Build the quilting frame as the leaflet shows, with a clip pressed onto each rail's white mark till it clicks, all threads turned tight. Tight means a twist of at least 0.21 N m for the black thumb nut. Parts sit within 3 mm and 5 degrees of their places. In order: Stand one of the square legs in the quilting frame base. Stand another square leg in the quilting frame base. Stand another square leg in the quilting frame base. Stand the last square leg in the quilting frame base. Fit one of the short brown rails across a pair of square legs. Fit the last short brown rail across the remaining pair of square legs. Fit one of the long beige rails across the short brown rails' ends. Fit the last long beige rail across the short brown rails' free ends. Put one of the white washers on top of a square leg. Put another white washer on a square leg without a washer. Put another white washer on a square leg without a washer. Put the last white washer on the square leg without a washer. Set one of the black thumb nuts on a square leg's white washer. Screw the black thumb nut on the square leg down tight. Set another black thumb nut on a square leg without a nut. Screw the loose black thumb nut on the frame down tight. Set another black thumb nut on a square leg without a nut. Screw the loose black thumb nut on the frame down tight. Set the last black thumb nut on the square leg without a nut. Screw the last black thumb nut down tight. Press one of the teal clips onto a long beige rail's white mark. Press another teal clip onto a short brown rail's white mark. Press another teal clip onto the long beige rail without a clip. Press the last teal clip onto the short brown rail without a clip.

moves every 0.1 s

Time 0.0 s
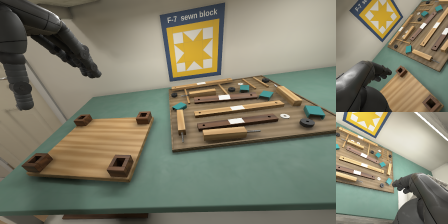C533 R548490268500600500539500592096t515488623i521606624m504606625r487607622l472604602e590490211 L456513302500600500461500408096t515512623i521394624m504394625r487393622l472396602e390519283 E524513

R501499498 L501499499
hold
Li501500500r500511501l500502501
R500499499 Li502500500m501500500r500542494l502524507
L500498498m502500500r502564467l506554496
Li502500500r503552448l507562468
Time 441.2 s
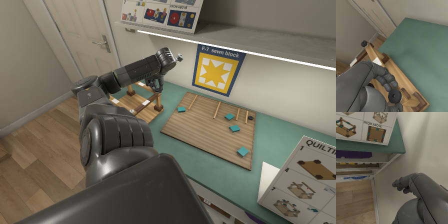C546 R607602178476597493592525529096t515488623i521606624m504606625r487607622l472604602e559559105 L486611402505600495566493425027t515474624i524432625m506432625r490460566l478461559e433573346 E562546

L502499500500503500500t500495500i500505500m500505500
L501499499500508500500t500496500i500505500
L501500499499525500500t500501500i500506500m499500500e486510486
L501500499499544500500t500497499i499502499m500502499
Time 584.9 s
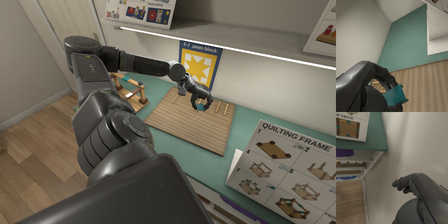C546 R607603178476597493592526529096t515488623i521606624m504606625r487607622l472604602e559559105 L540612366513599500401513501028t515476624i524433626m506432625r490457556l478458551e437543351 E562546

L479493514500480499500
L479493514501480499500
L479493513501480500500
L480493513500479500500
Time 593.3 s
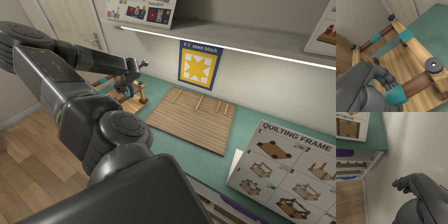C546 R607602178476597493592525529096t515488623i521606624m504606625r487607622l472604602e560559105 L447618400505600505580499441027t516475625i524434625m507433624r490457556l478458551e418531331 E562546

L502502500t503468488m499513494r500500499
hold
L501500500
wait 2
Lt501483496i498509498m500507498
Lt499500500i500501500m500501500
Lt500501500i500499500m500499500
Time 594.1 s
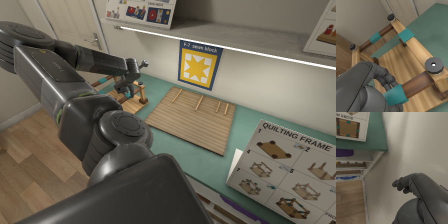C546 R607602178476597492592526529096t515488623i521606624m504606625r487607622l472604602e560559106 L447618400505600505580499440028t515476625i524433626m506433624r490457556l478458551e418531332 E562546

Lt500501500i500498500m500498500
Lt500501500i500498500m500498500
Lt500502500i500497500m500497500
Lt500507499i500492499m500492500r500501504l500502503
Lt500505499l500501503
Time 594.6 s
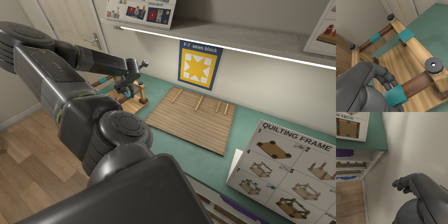C546 R607602178476597492592526529096t515488623i521606624m504606625r487607622l472604602e560559106 L447618400505600505580499440037t515480625i524429626m506428624r490457556l478458551e418531332 E562546

Lt500503500i500495500m500496501r500502507l501502506
Lr500500504l500500504
L501494500t500499500r500499503l500500503
L501486500i499501500r500500502l500500502
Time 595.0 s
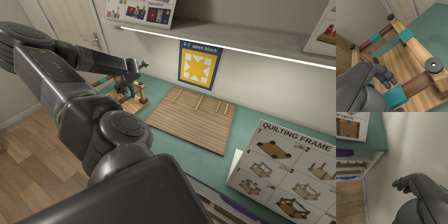C546 R607602178476597492592525529096t515488623i521606624m504606625r487607622l472604602e560559105 L447618400505600505580499440044t515483625i524424626m507424625r490458563l478460557e418531332 E562546

L496478504
L487476510500500501500
L476478518500500502500r500501501l501500501
L467485525500500502500r500501501e497502497
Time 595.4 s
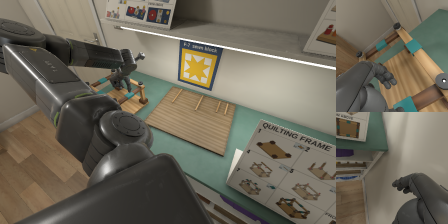C546 R607602178476597493592525529096t515488623i521606624m504606625r487607622l472604602e560559106 L443610403504600505580500440043t515482624i523424625m507424625r490459564l478460558e416529329 E562546

L462491530500501503500r500501501
L459494532500501503500r500500501l500501501
L459495531501501504500
L459496531501500504500
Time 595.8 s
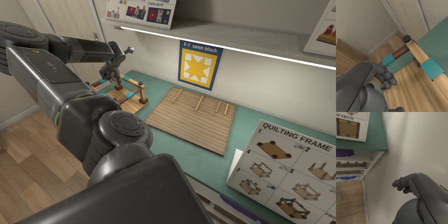C546 R607602178476597493592525529096t515488623i521606624m504606625r487607622l472604602e560559105 L425607416500600505580502440043t515482624i523424625m507424625r490460566l479461559e417531330 E562546

L459496531501500504500
L460497531501500504500
L460498531501500504500
L462501529501500503500
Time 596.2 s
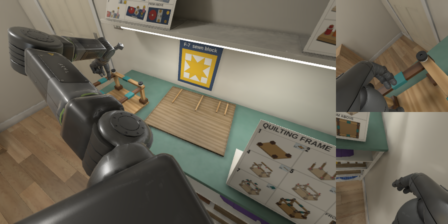C546 R607602178476597493592525529096t515488623i521606624m504606625r487607622l472604602e560559105 L408606429496600505579507439043t515482624i523424625m507424625r490460566l478461560e421535336 E562546

L468505524501500503500
L478509518
L488509511
hold
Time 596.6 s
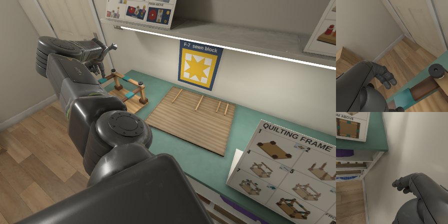C546 R607602178476597492592525529096t515488623i521606624m504606625r487607622l472604602e560559105 L397609437494600505579508439043t515482624i523424625m507424625r490460566l478461560e426542342 E562546

L501500500501500501500
hold
hold
L501505500
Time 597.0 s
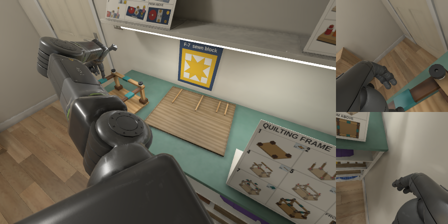C546 R607602178476597493592525529096t515488623i521606624m504606625r487607622l472604602e560559105 L397610437493600506579509439043t515482624i523424625m507424625r490460566l478461560e426542343 E562546

L502512501
L502515501
L501513500
L501511499500500501500
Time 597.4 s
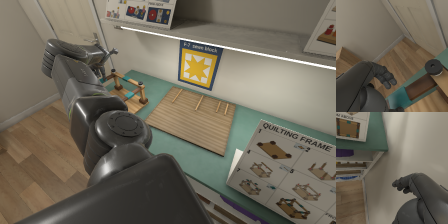C546 R607602178476597492592526529096t515488623i521606624m504606625r487607622l472604602e560559105 L397615437493600506579509439043t515482624i523424625m507424625r490460566l478461560e428544344 E562546

L502509499
hold
hold
hold
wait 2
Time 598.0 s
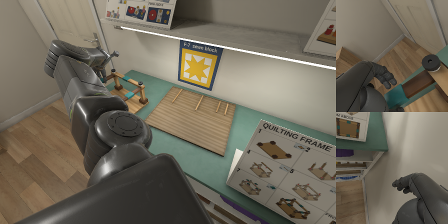C546 R607602178476597492592525529096t515488623i521606624m504606625r487607622l472604602e560559105 L397618437492600506579510439043t515482624i523424625m507424625r490460566l478461560e428545345 E562546

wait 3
Lt500495500i500505500m500505500
hold
Li500505500m500505500
Lt500496500i500505500m500505500
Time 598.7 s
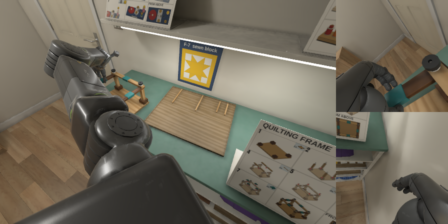C546 R607602178476597492592525529096t515488623i521606624m504606625r487607622l472604602e560559105 L397618437492600506579510439034t515478624i523430625m506429625r490460566l478461560e428545345 E562546

Li500505500m500505500
L501499499t500501500i500505500m500505500
Lt500499500i500501500m500501500
Lt500488498i500505499m500505498r500500499l500500499
Lt501476494i499510497m499509496r500500497l501500497
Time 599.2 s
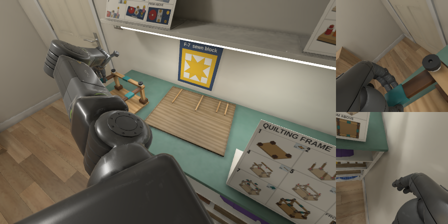C546 R607602178476597492592525529096t515488623i521606624m504606625r487607622l472604602e560559105 L397618437492600506579510439029t515477624i524433626m507433625r490460565l478461559e428545345 E562546

Lt502471490i498514495m499513494
L501497499r500500497
L501496499t503471490i498515495m499515494r500500497l501499497
L501494499t503472491
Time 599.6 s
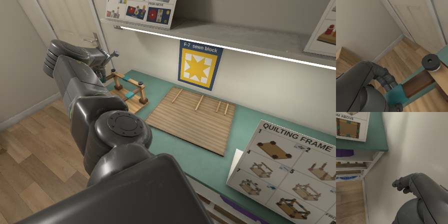C546 R607602178476597492592525529096t515488623i521606624m504606625r487607622l472604602e560559105 L397618437492600506579510439027t515475624i523433625m506433625r490460561l479460555e428545344 E562546

L501492499r500500497
L501492499m500514495r500500497l500500498
hold
Lr500499497l500500498
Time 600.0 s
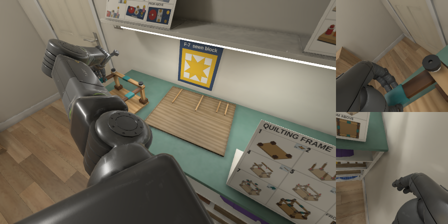C546 R607602178476597492592525529096t515488623i521606624m504606625r487607622l472604602e560559105 L397617437492600506579510439027t515476624i523434625m506434625r491460559l479460553e428544344 E562546

hold
hold
L501498500t503470490i498514496r499499499l500499499
L501499500
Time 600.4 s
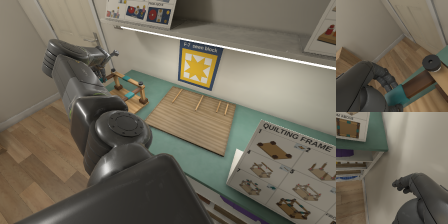C546 R607602178476597492592525529096t515488623i521606624m504606625r487607622l472604602e560559105 L397617437492600506579510439027t515476624i523434625m506434625r490458557l479459552e428544344 E562546

L501501499
L501502499r500498499l500499499
hold
hold
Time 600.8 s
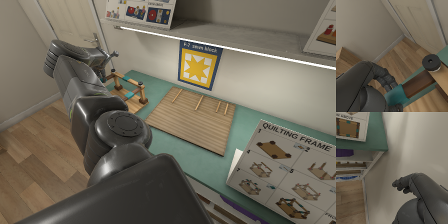C546 R607603178476597492592526529096t515488623i521606624m504606625r487607622l472604602e559559105 L397618437492599506579510439027t515476624i523434625m506434625r490457556l478458551e428545345 E562546

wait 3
Lt501485496i499507498m500507497
Lt500501500i500501500m500501500
Li500499500m500499500
Lt500502500i500499500m500499500
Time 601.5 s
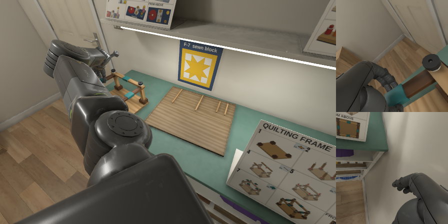C546 R607602178476597492592525529096t515488623i521606624m504606625r487607622l472604602e560559105 L397618437492600506579510439031t516478624i523432626m507432626r490457556l478458550e428545345 E562546

Lt500501500i500498500m500498500
Lt500502500i500497500m500498500
Lt500507500i500492500m500491500r500502504l500501503
Lt500508500i500490500m500490500
Lr500502507l501502506
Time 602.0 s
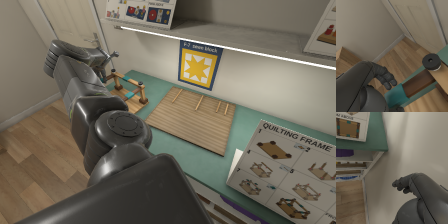C546 R607602178476597492592525529096t515488623i521606624m504606625r487607622l472604602e560559105 L397618437492600506579510439044t515484624i523425626m507424626r490458558l478459553e428545345 E562546

Lt500502500r500500504l500501503
Lr500500504
Ll500500502
L502494500r500500502
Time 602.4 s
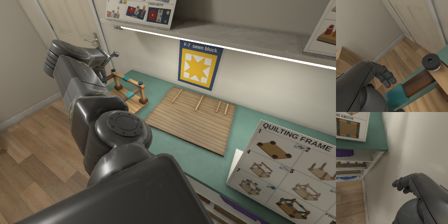C546 R607602178476597492592525529096t515488623i521606624m504606625r487607622l472604602e560559105 L397618437492600506579510439050t515486624i523421626m507421626r490459563l478460556e428545345 E562546

L502486500r500500502
L497477497l500500502
L489471493r500501501
L478470488501500501500r500501501
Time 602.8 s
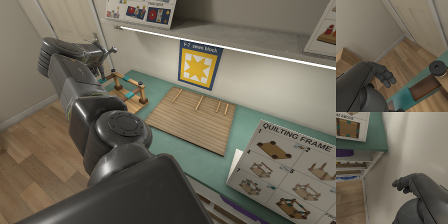C546 R607602178476597492592526529096t515488623i521606624m504606625r487607622l472604602e560559105 L395611436492599506579510439050t515486624i523421626m507421626r490459565l478460559e425542342 E562546

L468475483l501500501
L459482479501500501500
L456487478501500501500
L456492478501500502500
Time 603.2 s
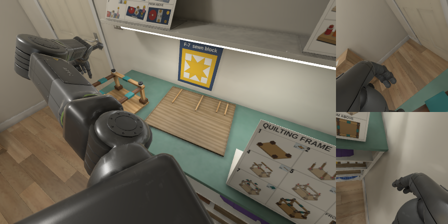C546 R607602178476597492592525529096t515488623i521606624m504606625r487607622l472604602e560559105 L380603429491599508579512439050t515486624i523421626m507421626r490460566l479460560e419538335 E562546

L458495479
L466501482501500501500
L476507487
L488509493
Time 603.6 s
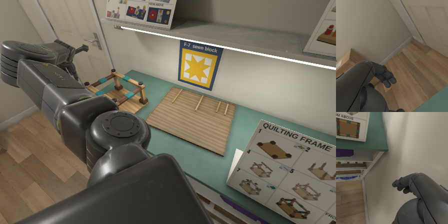C546 R607602178476597492592525529096t515488623i521606624m504606625r487607622l472604602e560559106 L366603422490599509578514440050t515486624i523421626m507421626r490460566l479460560e415541330 E562546

L496505497
hold
hold
hold
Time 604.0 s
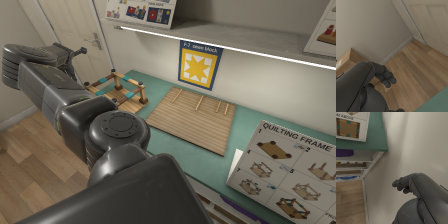C546 R607602178476597492592526529096t515488623i521606624m504606625r487607622l472604602e560559105 L363606421489599509578514440050t515486624i523421626m507421626r490460566l479460560e414542330 E562546

L494491491t500505500i500495500m500495500
L486484483t500510500i500490500m500490500
L481478477
L481477476
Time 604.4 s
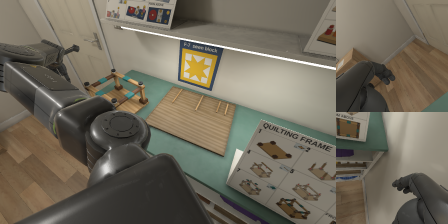C546 R607602178476597492592525529096t515488623i521606624m504606625r487607622l472604602e560559105 L357600415489599509579514440068t515494624i523412626m507412626r490460566l479460560e411539325 E562546

L481478476
L480478477
L483481480
L486483483
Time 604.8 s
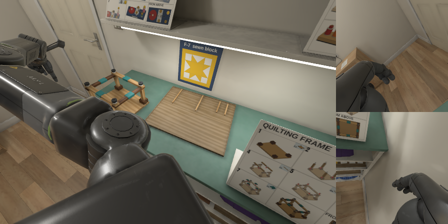C546 R607602179476597492592525529096t515488623i521606624m504606625r487607622l472604602e560559106 L349592406489599509579514440069t515495624i523411626m507411626r490460566l479460560e407536317 E562546

L493490489
hold
hold
hold
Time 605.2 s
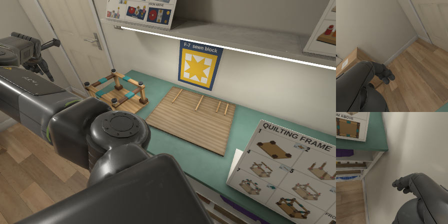C546 R607602179476597492592526529096t515488623i521606624m504606625r487607622l472604602e560559106 L348591404489599509579514440069t515495624i523411626m507411626r490460566l479460560e407535315 E562546

hold
hold
hold
hold
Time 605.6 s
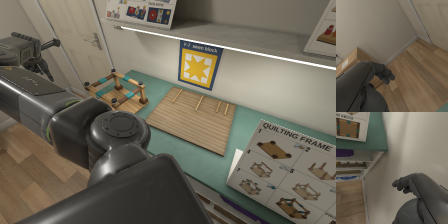C546 R607602179476597492592525529096t515488623i521606624m504606625r487607622l472604602e560559106 L348591404489599509579514440069t515495624i523411626m507411626r490460566l479460560e407535315 E562546

hold
hold
hold
hold
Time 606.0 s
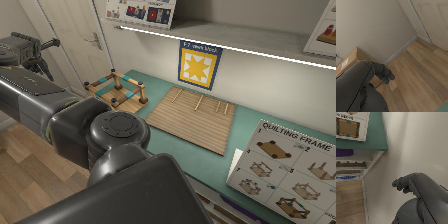C546 R607602179476597492592525529096t515488623i521606624m504606625r487607622l472604602e560559106 L348591404489599509579514440069t515495624i523411626m507411626r490460566l479460560e407535315 E562546

done
